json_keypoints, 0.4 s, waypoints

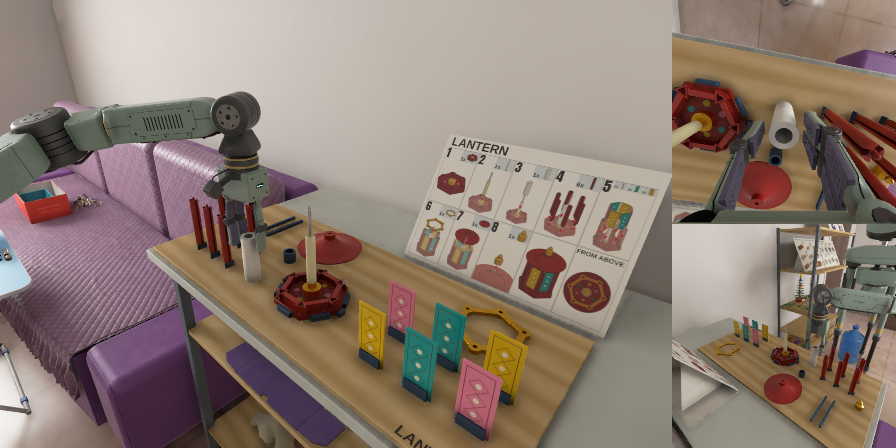R 692 -260 107, 0 0 -100, 17 99 0, 49. Base. Camera 116 -719 480, 82 38 -43, 42 -91 0
{"arm": {"points": [692.3, -260.3, 226.7, 686.3, -294.3, 106.6, 698.2, -225.9, 106.7]}, "base": [0.0, 0.0, 0.000]}

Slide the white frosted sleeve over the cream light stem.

{"arm": {"points": [692.2, -260.2, 219.7, 688.1, -283.7, 99.7, 696.4, -236.5, 99.7]}}
